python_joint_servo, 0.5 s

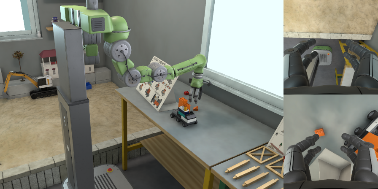R joints 2 23 54 24 134 128 -79, 622 -216 98, -2 0 -100, -86 -52 2, 54, tips 18 -35 147, 18 34 146, -18 34 146, -18 -35 146. L joints 80 21 72 22 118 151 -142, 170 711 205, 0 0 -100, 100 1 0, 72, tips 18 44 147, 18 -44 146, -18 -43 147, -18 43 147. Torso joints 696. Base. Camera -450 -1380 798, 46 79 -40, 87 -49 2
right.servo_j([0.037, 0.404, 0.945, 0.422, 2.340, 2.240, -1.384])
right.gripper.move(0.054)
right.move_thumb(0.018, -0.035, 0.147)
right.move_index(0.018, 0.034, 0.146)
right.move_middle(-0.018, 0.034, 0.146)
right.move_ring(-0.018, -0.035, 0.146)
left.servo_j([1.403, 0.358, 1.250, 0.378, 2.055, 2.630, -2.476])
left.gripper.move(0.072)
left.move_thumb(0.018, 0.044, 0.147)
left.move_index(0.018, -0.044, 0.146)
left.move_middle(-0.018, -0.043, 0.147)
left.move_ring(-0.018, 0.043, 0.147)
torso.move(0.696)
base.move(0.000, 0.000, 0.000)

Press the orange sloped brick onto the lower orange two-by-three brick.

right.servo_j([-0.024, 0.545, 0.667, 0.414, 2.493, 1.979, -1.376])
right.move_thumb(0.018, -0.036, 0.147)
right.move_index(0.018, 0.035, 0.146)
right.move_middle(-0.018, 0.035, 0.146)
right.move_ring(-0.018, -0.036, 0.147)
left.servo_j([1.404, 0.356, 1.253, 0.378, 2.055, 2.631, -2.478])
left.move_middle(-0.018, -0.044, 0.147)
left.move_ring(-0.018, 0.044, 0.147)
